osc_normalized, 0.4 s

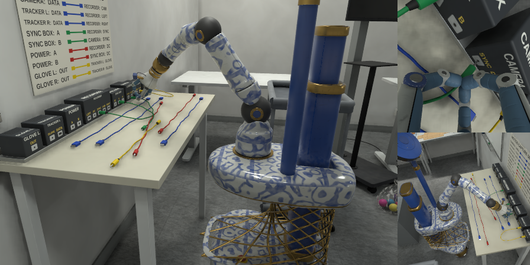R 633 -228 830, 64 -5 -77, 31 -90 32, 1, tips 0 -11 133, 5 2 131, -7 6 132. Base. Camera 74 1070 1156, 18 -92 -35, -98 -19 1

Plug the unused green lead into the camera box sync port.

[0.037, -0.002, 0.000, 0.001, -0.040, -0.001, 1.00, 0.000, 0.000, 0.000, -0.017, -0.012, -0.014, 0.011, -0.008, -0.006, 0.000, 0.000, 0.000]
